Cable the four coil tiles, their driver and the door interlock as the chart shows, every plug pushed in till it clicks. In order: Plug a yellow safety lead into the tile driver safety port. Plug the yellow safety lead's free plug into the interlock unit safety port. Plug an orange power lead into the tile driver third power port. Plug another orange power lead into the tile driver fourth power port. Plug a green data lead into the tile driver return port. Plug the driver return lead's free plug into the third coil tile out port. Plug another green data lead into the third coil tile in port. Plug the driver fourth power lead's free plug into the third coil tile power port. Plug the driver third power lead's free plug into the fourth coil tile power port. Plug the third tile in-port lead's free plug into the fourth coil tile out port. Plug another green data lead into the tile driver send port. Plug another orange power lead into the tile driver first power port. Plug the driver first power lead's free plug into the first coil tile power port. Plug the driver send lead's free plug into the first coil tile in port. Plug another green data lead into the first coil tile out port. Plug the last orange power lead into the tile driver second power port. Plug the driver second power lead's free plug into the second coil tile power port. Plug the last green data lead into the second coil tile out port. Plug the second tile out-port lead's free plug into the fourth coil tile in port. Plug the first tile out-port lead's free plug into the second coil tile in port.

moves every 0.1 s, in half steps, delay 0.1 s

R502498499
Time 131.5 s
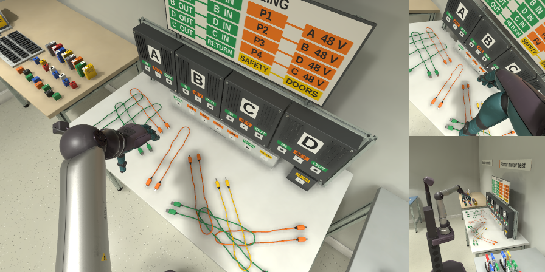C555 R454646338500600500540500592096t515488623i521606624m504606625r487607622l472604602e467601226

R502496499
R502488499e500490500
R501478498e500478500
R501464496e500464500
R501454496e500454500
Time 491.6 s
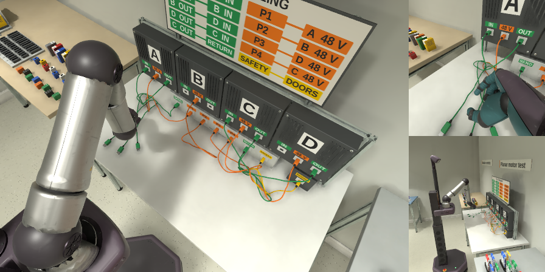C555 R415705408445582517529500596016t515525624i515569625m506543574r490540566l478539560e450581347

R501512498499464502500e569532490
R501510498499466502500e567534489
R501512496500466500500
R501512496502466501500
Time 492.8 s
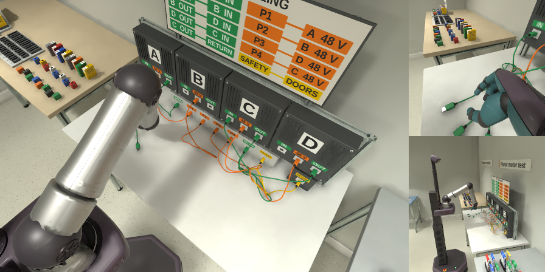C555 R415711407444582485474500597016t515525624i515569625m506543574r490540566l478539560e463594349

R497512495500466500500
R499512496500466500500
R499512496498466499500
R499514496498464499500
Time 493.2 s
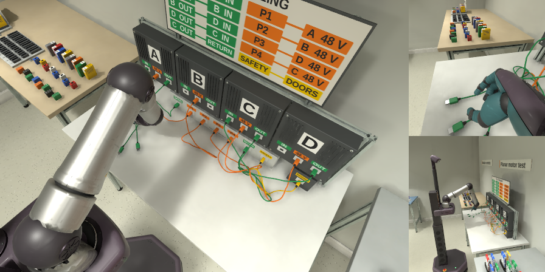C555 R415713406448582475457500590016t515525624i515569625m506543574r490540566l478539560e458597353

R499512498501464498500e477532523
R497512497500464500500e482534520
R497512497500466500500
R497512495500466500500
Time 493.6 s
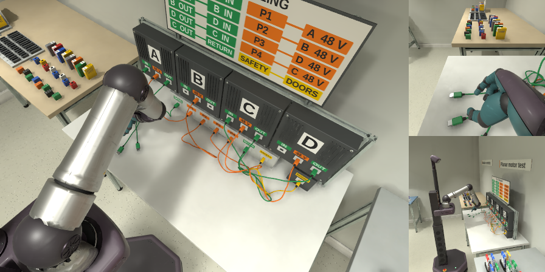C555 R415716406454582465440500580016t515525624i515569625m506543574r490540566l478539560e455602356

R497512495500466500500
R497512497500466500500
R497512497500466500500
R497512497500466500500
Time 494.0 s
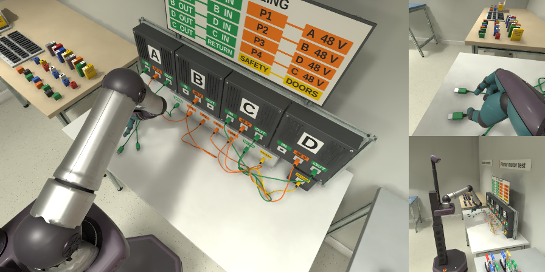C555 R414718405461582457426500568016t515525624i515569625m506543574r490540566l478539560e451607359

R495514495500462500500
R496518493500460500500
R494520490500460500500
R494522490500464500500
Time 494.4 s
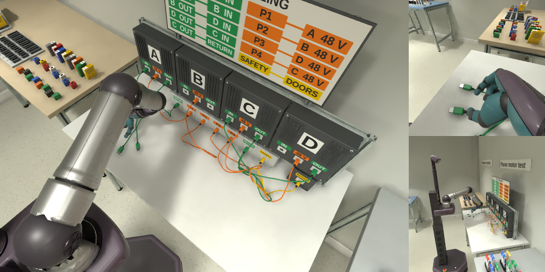C555 R414720405471582450414500551016t515525624i515569625m506543574r490540566l478539560e447614362

R493524488500472500500
R494524486500480500500
R494522484
R494520484
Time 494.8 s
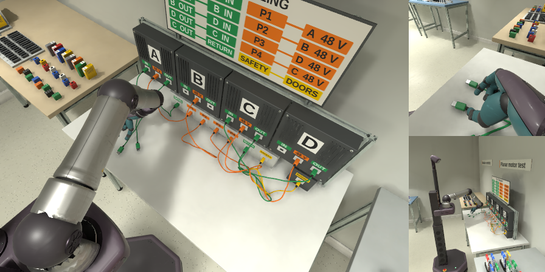C555 R413724403479582446407501538016t515525624i515569625m506543574r490540566l478539560e444620363

hold
hold
hold
hold
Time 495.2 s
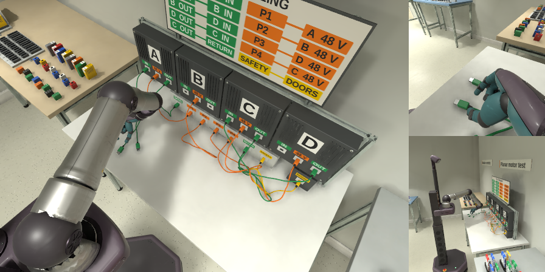C555 R413727402479582446407501536016t515525624i515569625m506543574r490540566l478539560e443621363

R497518482502502501500e511508499
R491536471502504501500e513512497
R488550461
R487550463502504501500
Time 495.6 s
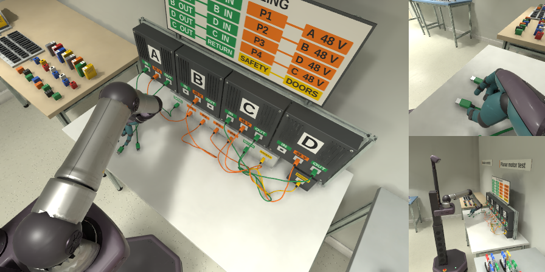C555 R412731398479582447407500538016t515525624i515569625m506543574r490540566l478539560e445622363

R489536472
hold
hold
hold
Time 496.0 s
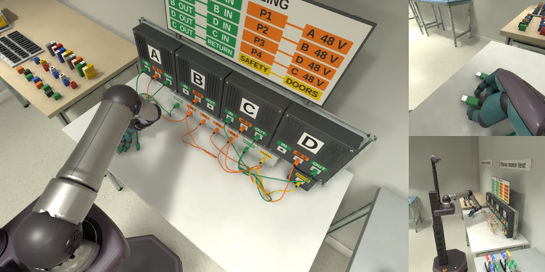C555 R410736395478582447408500539016t515525624i515569625m506543574r490540566l478539560e445624363

hold
Rt500503500i500496500
hold
Ri500496500
Rt499503500i500496500
Rt499503500i500495500
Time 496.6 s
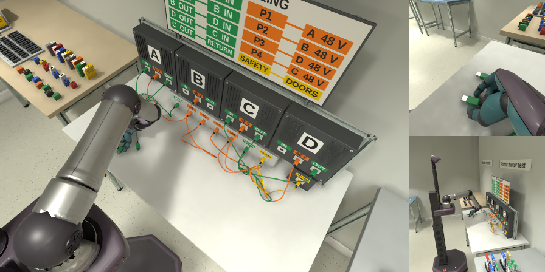C555 R410736395478582447408500539012t516527624i515566625m506543574r490540566l478539560e445624363

Rt499503500i500495500
Rt499504500i500495500
Ri500495500
Rt499504500i501494500
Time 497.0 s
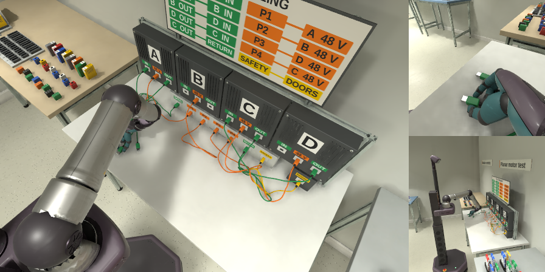C555 R410736395478582447408500539007t516530624i516561626m506543574r490540566l478539560e445624363

Ri501495498
Rt500511497i502489496m500500498r500500498l501500498
Rt501518493i503482492m500500497r500500497
Rt501520493m500500497l501500497
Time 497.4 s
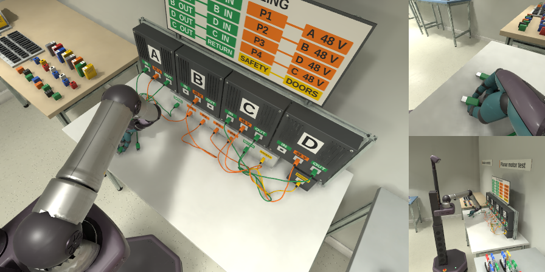C555 R410736395478582447408500539005t516531625i516558625m506544573r490540565l479539559e445624363

Rt501520493i503480492m500500497r500500497
Rt500514496i502486495m500500497r500500497l501500497
Rt501516495i503485494m500500497
Rt501518494i503483493m500500497r500500497l500500498
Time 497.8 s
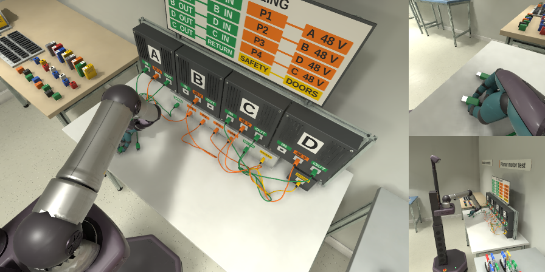C555 R410736395478582447408500539004t516532624i516558625m506544569r490540561l479539556e445624363

Rt501520493i504481492m500500497l500500498
Rt500514496i502487496m500500497r500501497l500500498
R501488496t500512496i501488496m500500497l500501498
R501470498t501515495i500485494m500500497r500501498
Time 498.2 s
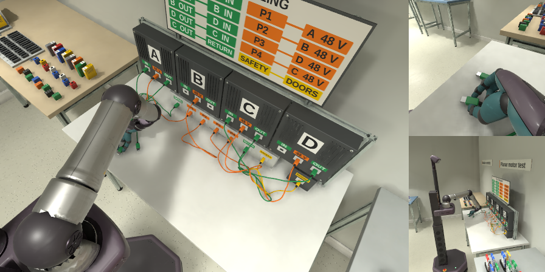C555 R410736395478582447408500539004t516532624i518558626m506544566r490540558l479539553e445624363

R505450497500504500500t501513496i501486495m500501498l500501499
R511436499500510500500t501511497i501488496m500501498r499501499l500501499
R521434499500520500500t502511497
R533440501500532500500r500501499l500501499e542436476
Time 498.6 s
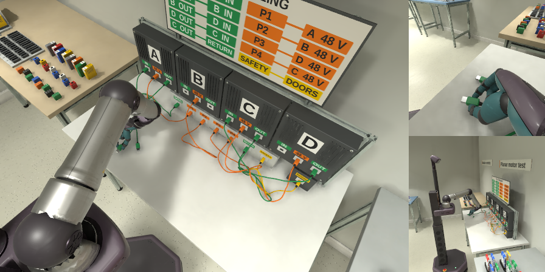C555 R411729395476582448409500541005t515532624i516559626m506545563r490541557l478541552e446615362

R541452501500542500500
R546464500500548500500
R548474499500550500500t501512497r500501499
R548480499500550500500
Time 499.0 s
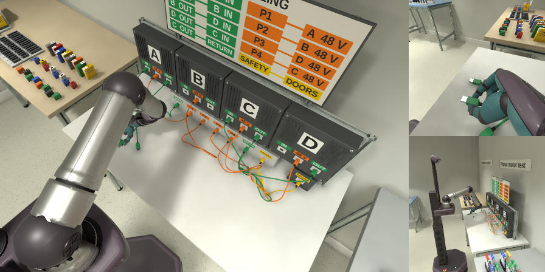C555 R417721396466582455420500560005t516532624i516559626m506545562r490542556l478542551e455606357

R548482501500550500500
R548482501500550500500
R548484501500552500500e554470461
R548484501502552501500
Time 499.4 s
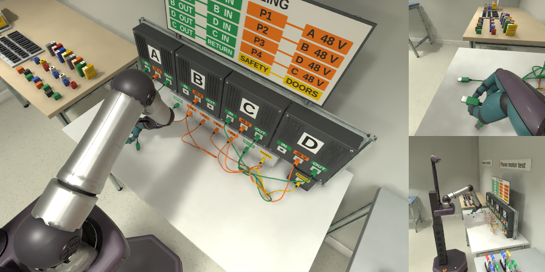C555 R424719397455582466440500580005t516532624i516559626m506545562r490543555l478542551e462600352

R548484499502550501500
R546482498502550501500
R546482498500550500500
R546484498500550500500
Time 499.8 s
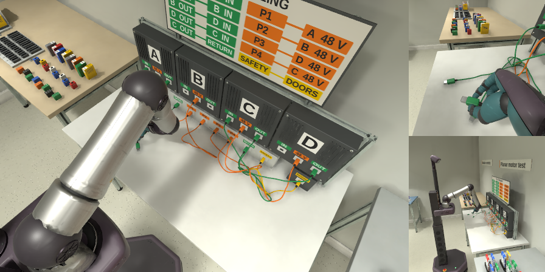C555 R431716398447582480464499593005t516532624i516559626m506545562r490543555l478542551e471596345

R546484498500550500500
R546484498500550500500e549484449
R544482500501550498500e550486447
R544482498501550498500
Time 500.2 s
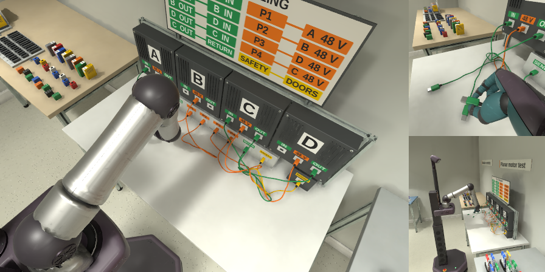C555 R438714399443582495491499600005t515532624i516559626m506545562r490543555l478542551e478593337

R542484497500550500500
R542484497498550499500
R542484497498550499500
R542484499500550500500
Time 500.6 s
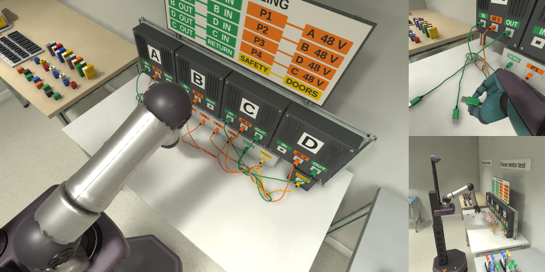C555 R445711400444582511518500598005t515532624i516559626m506545562r490543555l478542551e482590332

R542486499500552500500
R546484500500552500500
R544484500500552500500t503513496i502487495
R544484500501550498500t503512497i502488496
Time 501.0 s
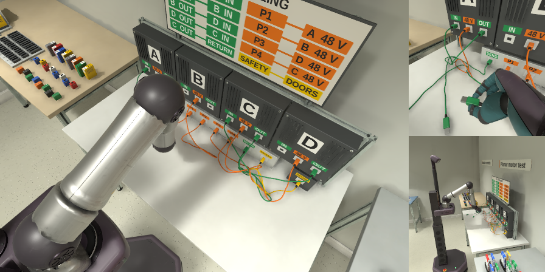C555 R452709401449582525544500590005t515532624i516559626m506545562r490543555l478542551e476585334

R543484501501550498500t503514496i503486495
R543484501501550498500t502517494i503484494
R541484501500552500500t501514495i502486495
R542482499500552500500t502517495i502483494
